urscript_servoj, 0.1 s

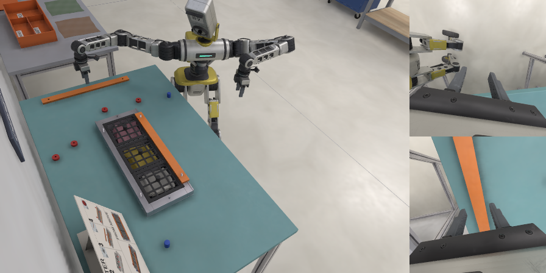R joints 94 127 -82 79 86 -100 -160, 65 -697 83, 0 0 -100, 93 37 0, 52. L joints 128 48 -110 126 -64 84 -18, 329 164 142, 0 0 -100, 100 1 0, 50. Torso joints 352. Base. Camera 1661 -424 1267, -65 21 -73, 20 98 9
servoj([1.6326, 2.2090, -1.4226, 1.3817, 1.4984, -1.7538, -2.7851]) # right
rq_move(134) # right
servoj([2.2389, 0.8382, -1.9179, 2.1924, -1.1218, 1.4625, -0.3127]) # left
rq_move(139) # left
set_torso([0.352])
set_base([0.000, 0.000, 0.0000])

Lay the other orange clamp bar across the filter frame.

servoj([1.6362, 2.2109, -1.4316, 1.3847, 1.4963, -1.7464, -2.7831]) # right
set_base([0.000, 0.000, 0.0001])
